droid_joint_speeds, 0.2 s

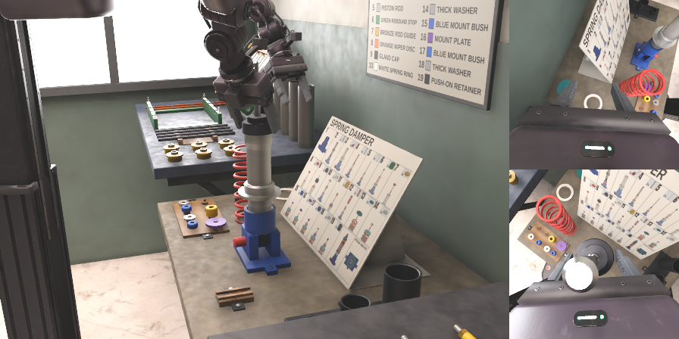R joints 87 39 -120 114 -33 -20 -83, 429 -39 315, 26 38 -89, 83 -56 0, 79. L joints 70 66 -98 82 -36 20 -131, 545 314 301, 30 -51 -81, -86 -50 0, 66. Torso joints 943. Base. Camera 424 -1138 575, 0 95 -31, 100 -1 -3

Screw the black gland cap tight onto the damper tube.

[0.35, -0.14, -0.30, -0.48, 0.10, 1.46, -1.75, 0.28, 0.01, 0.01, 0.00, 0.01, -0.01, 0.00, 0.00, 0.40, -0.004, 0.000, 0.000, 0.00]
